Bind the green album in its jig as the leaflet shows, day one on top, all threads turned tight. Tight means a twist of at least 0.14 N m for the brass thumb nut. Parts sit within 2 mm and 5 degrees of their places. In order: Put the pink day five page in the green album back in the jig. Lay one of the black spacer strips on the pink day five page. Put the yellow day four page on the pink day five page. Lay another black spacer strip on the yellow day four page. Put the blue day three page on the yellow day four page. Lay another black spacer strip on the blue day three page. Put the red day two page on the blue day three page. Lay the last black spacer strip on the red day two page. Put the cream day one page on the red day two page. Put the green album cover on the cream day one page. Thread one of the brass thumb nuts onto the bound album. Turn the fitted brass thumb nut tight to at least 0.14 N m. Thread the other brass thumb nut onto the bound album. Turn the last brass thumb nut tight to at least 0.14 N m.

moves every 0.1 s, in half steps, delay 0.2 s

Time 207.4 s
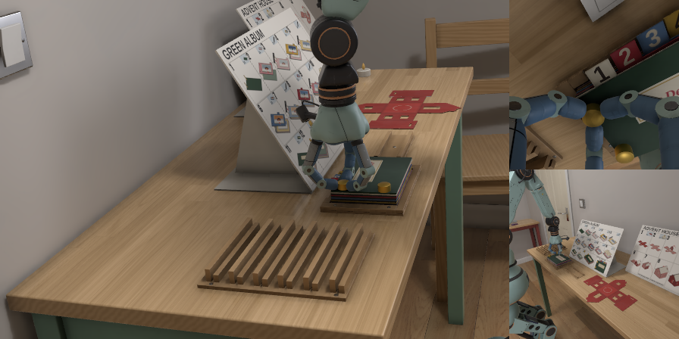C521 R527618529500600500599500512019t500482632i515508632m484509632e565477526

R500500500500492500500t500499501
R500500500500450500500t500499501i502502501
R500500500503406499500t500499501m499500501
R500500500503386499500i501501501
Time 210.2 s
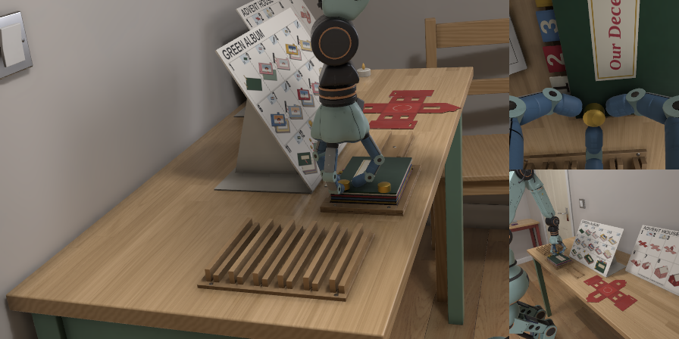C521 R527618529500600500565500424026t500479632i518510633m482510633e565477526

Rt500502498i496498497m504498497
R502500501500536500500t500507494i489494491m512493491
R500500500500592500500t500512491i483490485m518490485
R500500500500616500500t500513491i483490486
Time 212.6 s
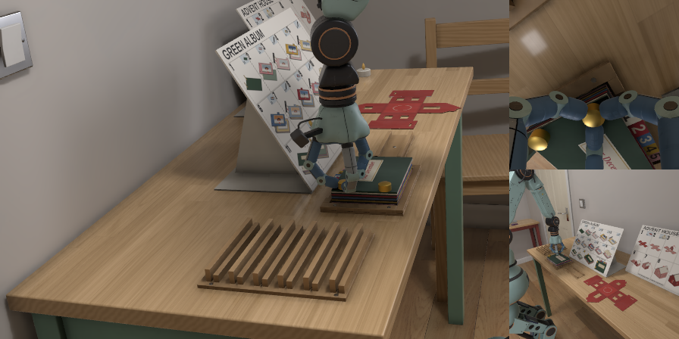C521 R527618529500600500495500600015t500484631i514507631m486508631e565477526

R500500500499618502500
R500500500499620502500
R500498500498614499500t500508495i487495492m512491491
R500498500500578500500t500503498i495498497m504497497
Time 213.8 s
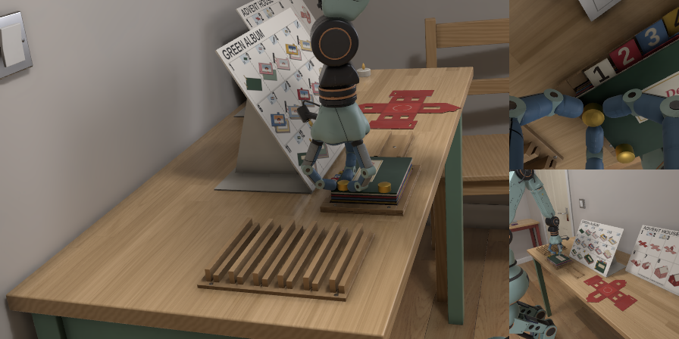C521 R527618529500600500599500511023t500479632i517509632m483510632e565477526

R500500500500386500500
R500500500502382501500
R500500500502380501500
R500500500500380500500
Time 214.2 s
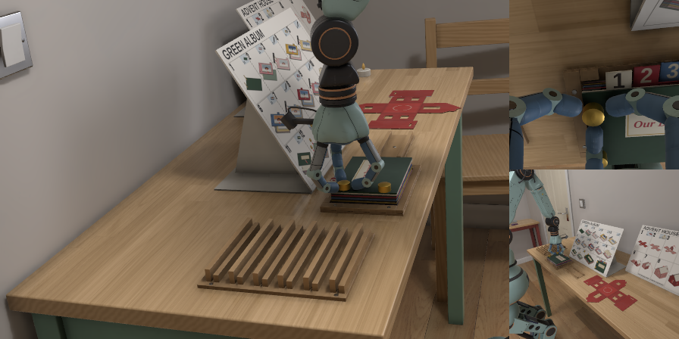C521 R527618529500600500576500565027t500478632i519511632m482511633e565477526

R500500500500380500500
R500500500500380500500
R500500500501380498500
R500500500503380499500
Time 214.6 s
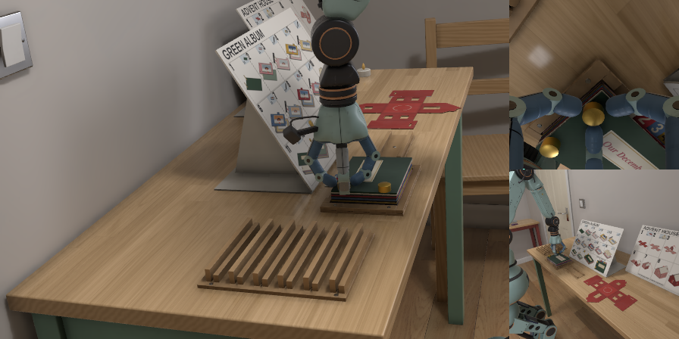C521 R527618529500600500497500600027t500478632i519511632m481511633e565477526

R500500500502380501500
R500500500500380500500
R500500500500380500500
R500500500500380500500
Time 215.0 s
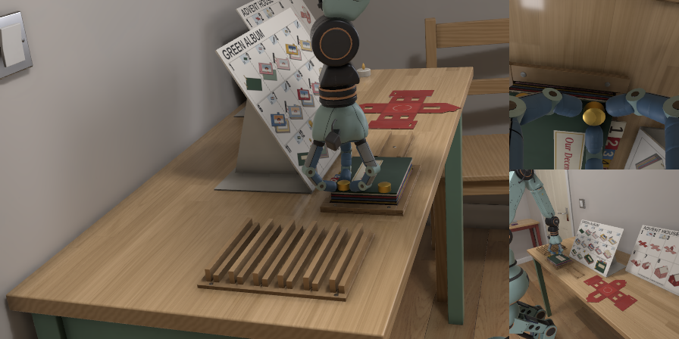C521 R527618529500600500420500560027t500478632i519511632m481511633e565477525

R500500500501380498500
R500500500503380499500
R500500500502380501500
R500500500500380500500
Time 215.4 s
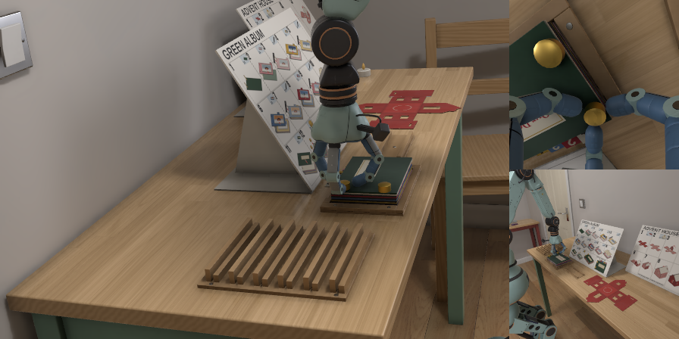C521 R527618529500600500403500475027t500478632i519511632m481511633e565477526

R500500500500380500500
R500500500500380500500
R500500500502380501500
R500500500502382501500
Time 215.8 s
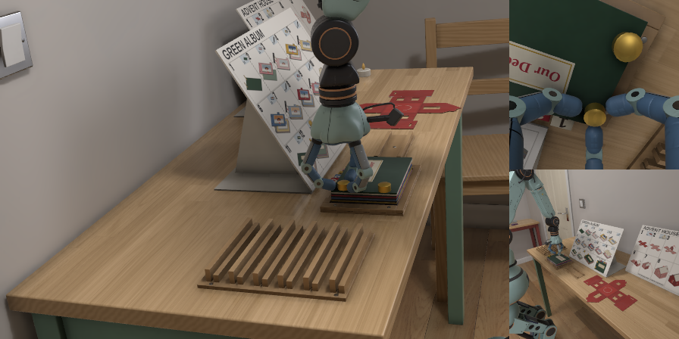C521 R527618529500600500449500414027t500478632i519511632m481511633e565477526

R500500500503382499500
R500500500503380499500t500505500i496498500m505497500
R500500500500380500500
R500500500500386500500t500505500i496498500
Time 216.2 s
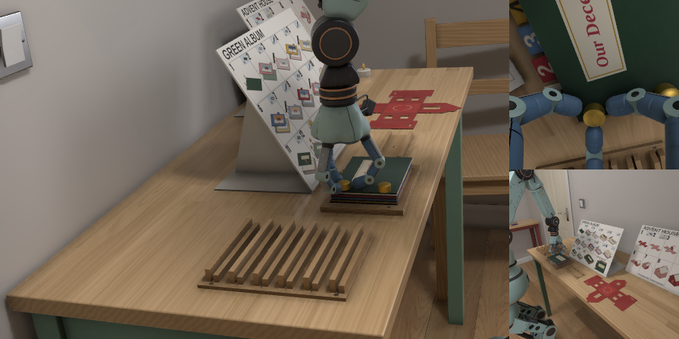C521 R527618529500600500536500407027t500478632i519511632m481511633e565477525

R500500500500422500500t500504500i496498500m501500499
Rt500501499i496498498m505498497
R502500501500536500500t500507495i489494492m513493491
R502500501500592500500t500509493i487492489m516492488
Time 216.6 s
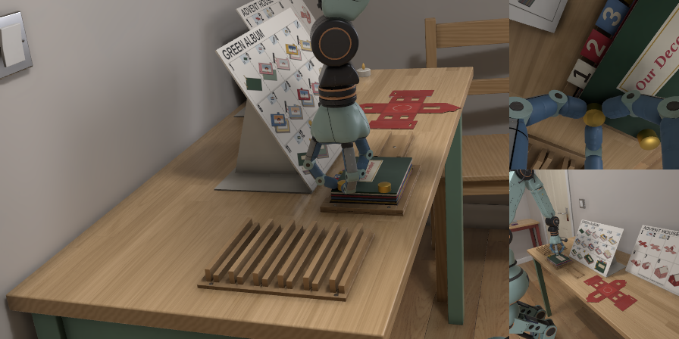C521 R527618529500600500594500465019t500483633i515509633m484508633e565477525

R500498500500616500500m515492489
R500498500500618500500t500510493i486493490m515491489
R500500500499620502500t500510493i484493489m516490488
R500500500499622502500t500511493i484493488m516489487
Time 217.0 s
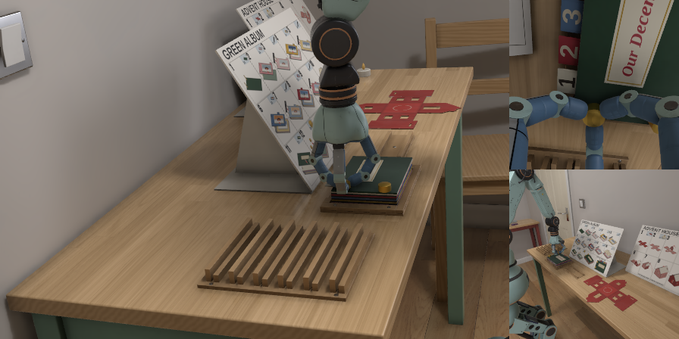C521 R527618529500600500566500425015t500484632i514507631m487508632e565477525

R500498500498620499500
R500498500498618499500t500510493
R500500500500620500500i484494489m515490488
R500500500500620500500
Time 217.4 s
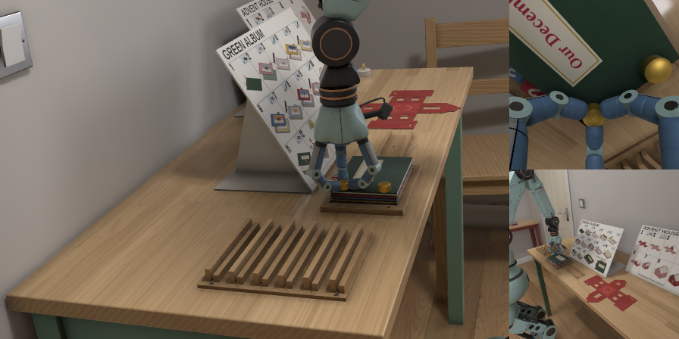C521 R527618529500600500483500402015t500484632i514507631m487508632e565477526

R500500500500618500500
R500498500498620499500
R500498500497620501500i485494489
R500498500500620500500m514490489
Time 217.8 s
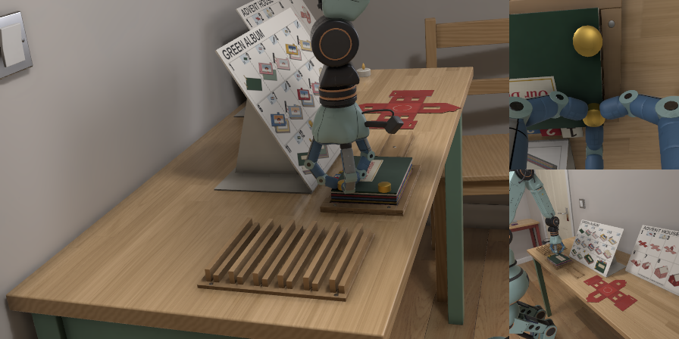C521 R527619529500600500412500452015t500484631i514507631m487508632e565477525

R500500500500620500500t500509494i485494490
R500500500500620500500
R500498500498620499500
R500498500498620499500
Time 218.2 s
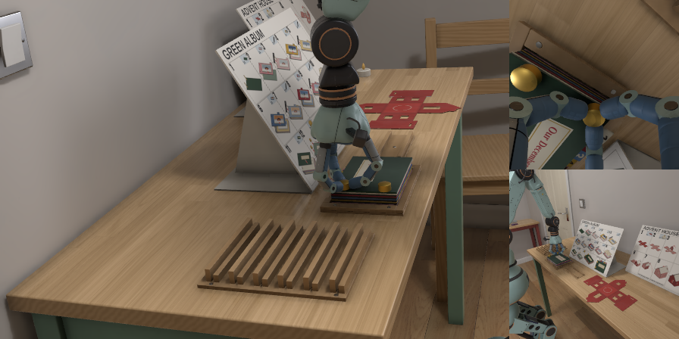C521 R527619529500600500408500539015t500484631i514507631m486508632e565477526

R500498500500618500500
R501500498500620500500
R501500498499620502500
R500500500499620502500
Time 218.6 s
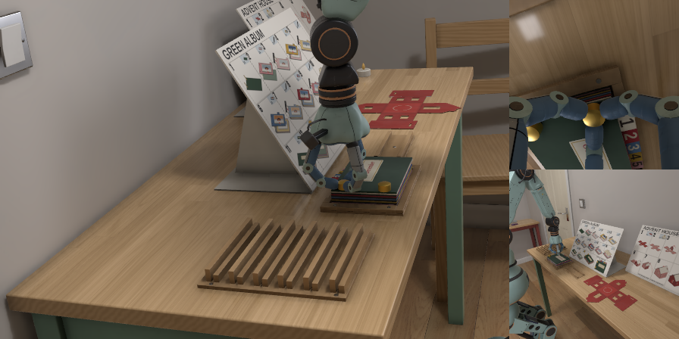C521 R527618529500600500473500596015t500484631i514507631m486508632e565477526

R500498500498620499500
R500498500498620499500
R500500500500620500500
R500500500500614500500t500507495i488496492m511492492
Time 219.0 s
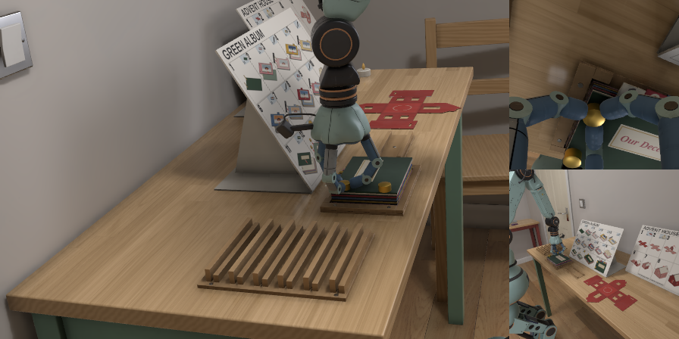C521 R527618529500600500559500581015t500484631i514507632m486508632e565477526

R500498500500578500500t500502499i496499498m504497498
R500498500500540500500t500499500i501500500m499500500
Rt500497500i503502500m497502500
Rt500496500i504502500m496502500
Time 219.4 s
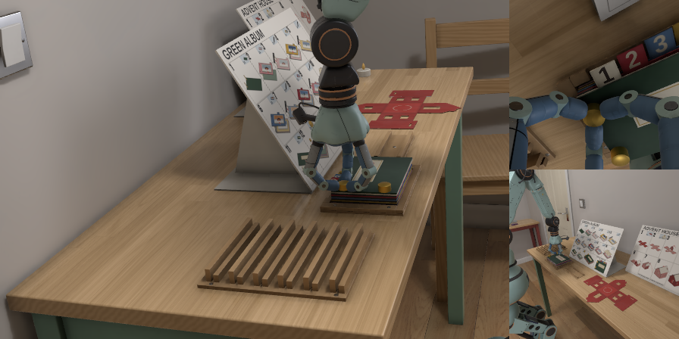C521 R527619529500600500598500518016t500484632i514507632m486508632e565477525

hold
Rt500498500i502502500
R500500500500492500500t500499500
R500500500500452500500m499501500
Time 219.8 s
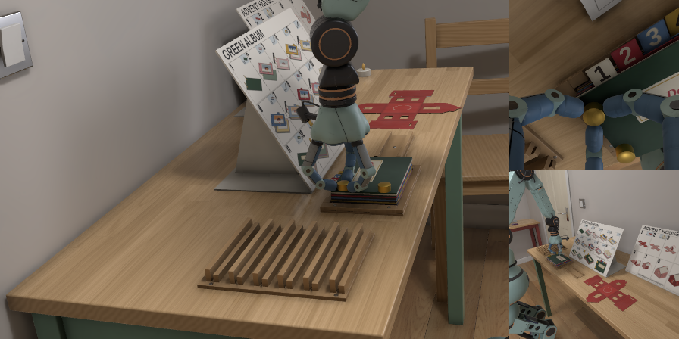C521 R527618529500600500599500512024t500480632i518509632m483510633e565477525

R500500500500406500500t500499501i501501501
R500500500500384500500
R502500501500382500500
R502500501500380500500
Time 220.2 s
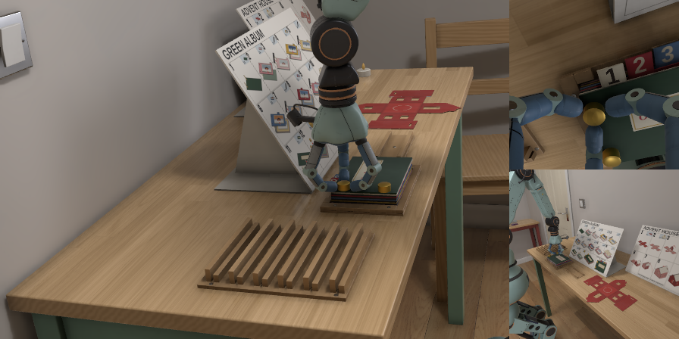C521 R527618529500600500589500546027t500479632i519510632m481511633e565477525

R500500500500380500500
R500500500502380501500
R500500500502380501500
R500498500500378500500
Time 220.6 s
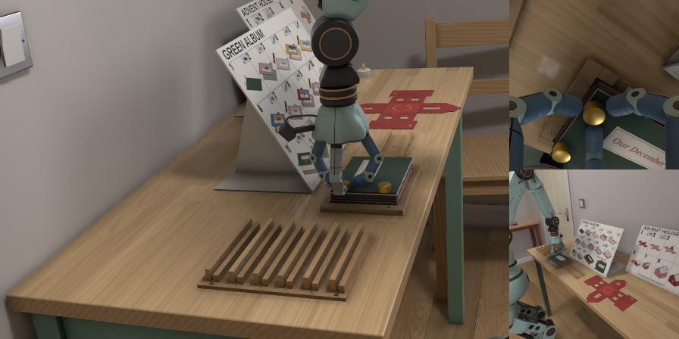C521 R528618529500600500520500598028t500478633i519511633m481511633e565477526

R500498500500382500500
R500500500500382500500
R500500500501380498500
R500500500503380499500
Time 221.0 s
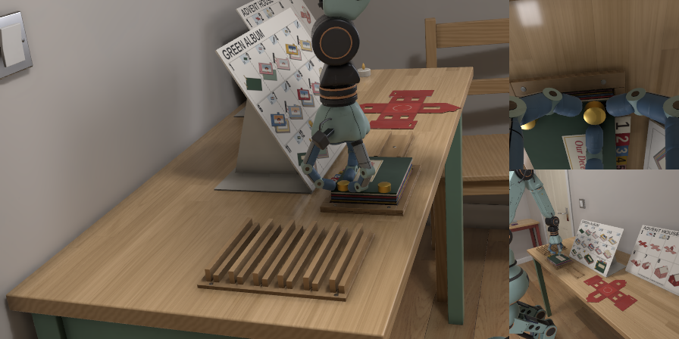C521 R527618529500600500435500576028t500478633i519511633m481511633e566477525

R500500500502380501500
R500500500500380500500
R500500500500380500500
R500500500500382500500
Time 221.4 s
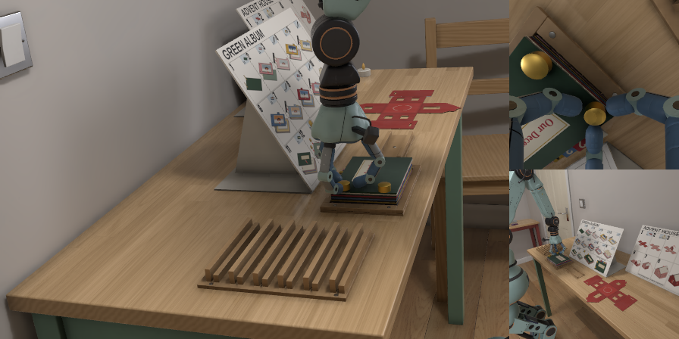C521 R527618529500600500400500497028t500478633i519511633m481511633e565477525

R500500500503382499500
R500500500503380499500
R500500500500382500500
R500498500500380500500
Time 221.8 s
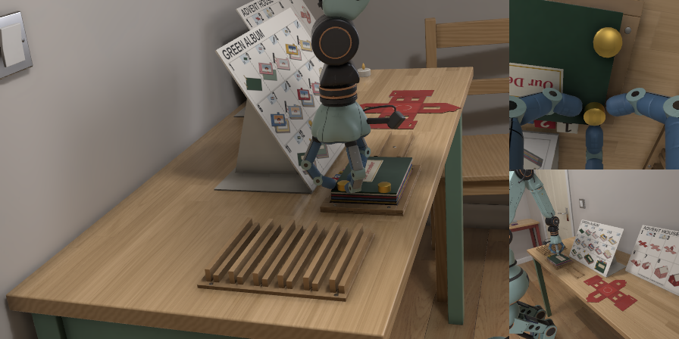C521 R528618529500600500440500420028t500478633i519511633m481511633e565477525

R500498500502380501500
R500500500502380501500
R500500500500382500500t500505500i495498500m505497500
R500500500500380500500
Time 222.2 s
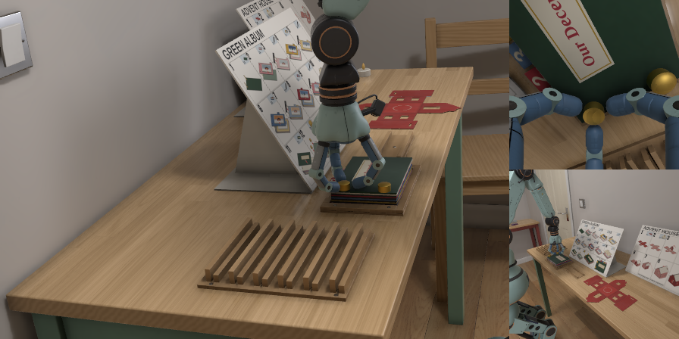C521 R527618529500600500515500401028t500478633i519511633m481511633e566477525

R500500500502388501500t500505500i495498500
R502500501502424501500t500504500i496497500m504498500
Rt500504496i493496495m508496494
R500500500500534500500t500510492i487492489m515492488
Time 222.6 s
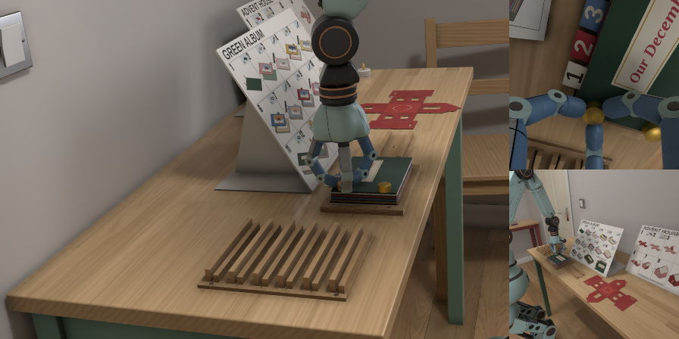C521 R527618529500600500586500450020t500482633i515509633m485509633e566477525

R500500500498590499500t500511491i486491487m517491486
R500500500498616499500t500508495i489494492m512492491
R500500500500620500500t500509493i487493490m513491490
R500500500500620500500t500510493i486492489m514490489
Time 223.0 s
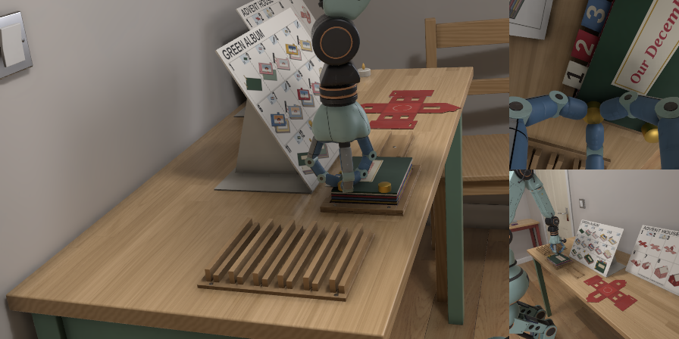C521 R528618529500600500582500442015t500484632i513508632m487508631e566477525

R500500500498620499500t500511492i485492488
R500500500498620499500t500511493
R502500501500618500500i486492489
R502500501500620500500
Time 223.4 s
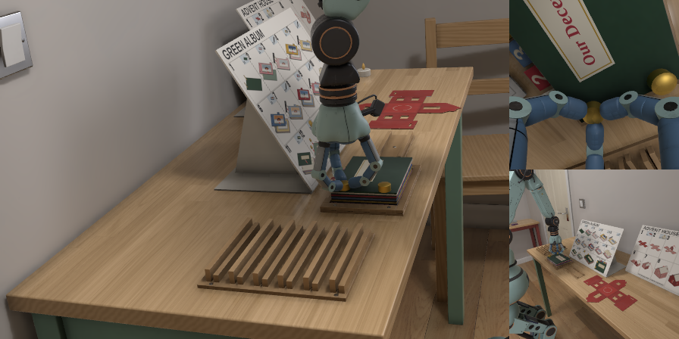C521 R527618529500600500505500400015t500484632i513507632m487508631e565477525

R500500500499620502500
R500500500497620501500
R500500500498620499500
R500500500498618499500t500510493m513490490
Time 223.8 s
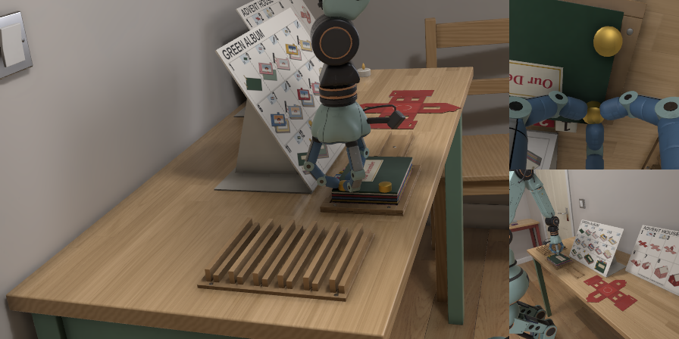C521 R528618529500600500425500433015t500484632i513508632m487508631e565477525

R500500500499618502500
R500500500499620502500
R500500500500616500500t500512492i484491487m515489488
R500500500498604499500t500513491i483490485m516488486
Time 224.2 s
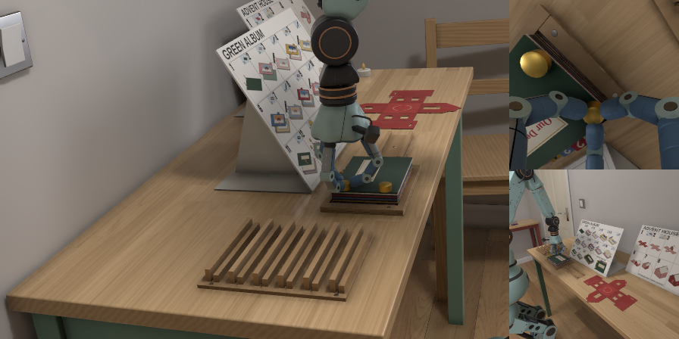C521 R527618529500600500401500517015t500484632i513507632m487508631e565477526

R500502500500590500500i482490485
R500504500500582500500t500510493i486493489m512490490
R501504498499578502500m511490491
R500504500499564502500t500511492i484492487m513489489
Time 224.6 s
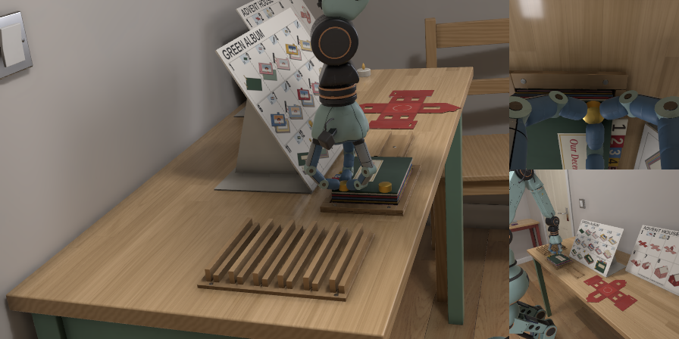C521 R527618529500600500435500576015t500484632i514507632m488508631e565477526

R500504500500548500500t500513491i482492485m515487487
R501504498500542500500i480493485m515486486
R501504498500542500500
R498504499500542500500m514485486
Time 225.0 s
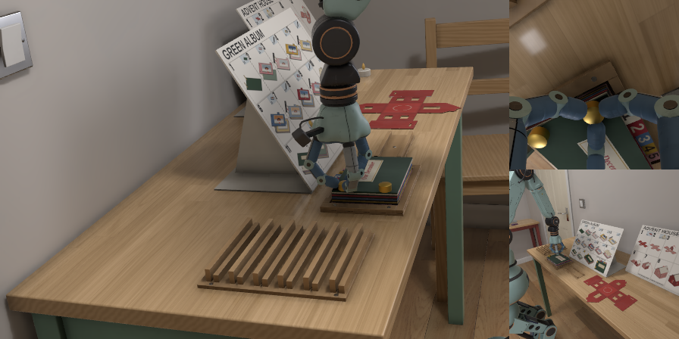C521 R528618529500600500486500599015t500484631i515505632m488510631e565477526

R498504499500540500500
R498504499500540500500
R498504499498542499500i479495484m514483486
R498504499498542499500
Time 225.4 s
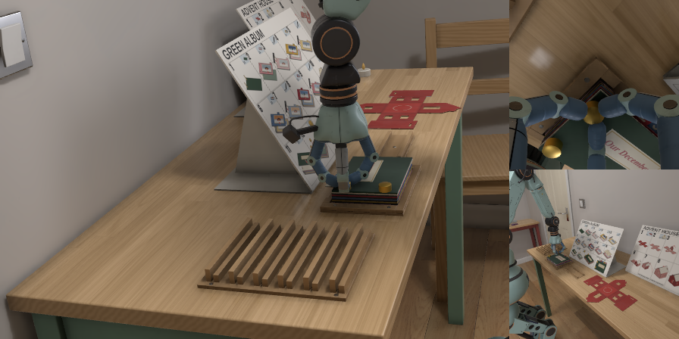C521 R528618529500600500517500599015t500484631i515505632m489510631e565477525

R500504500500542500500
R498504499500542500500
R498504499499542502500i478496484m513482486
R498504499499542502500
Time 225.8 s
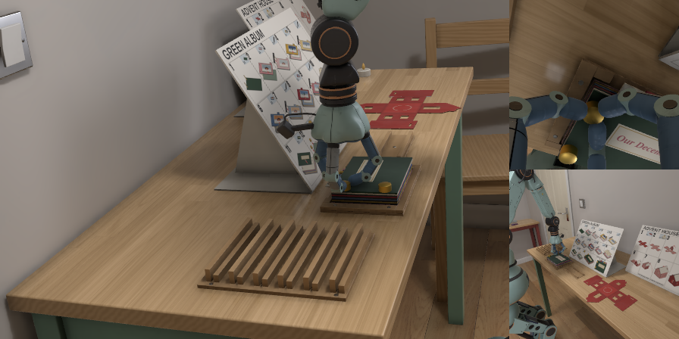C521 R528618529500600500546500589015t500484631i515505631m489510631e565477526

R500504500500542500500
R500504500500542500500i478497484m512480486
R500504500500542500500
R500504500500542500500
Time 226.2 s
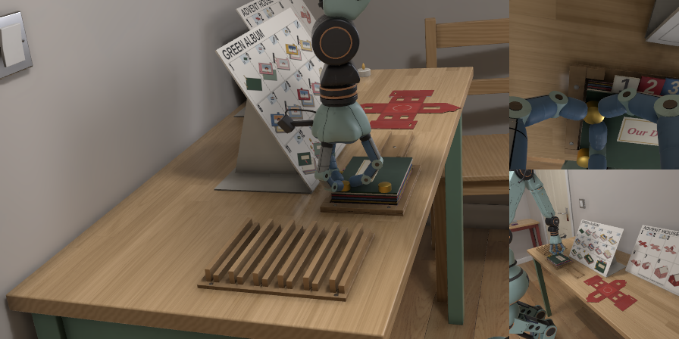C521 R528618529500600500571500571015t500484631i515505631m489511631e565477526

R498504499500542500500i478498485m511478485
R498504499500542500500
R498504499500542500500m510476485
R500506500500542500500
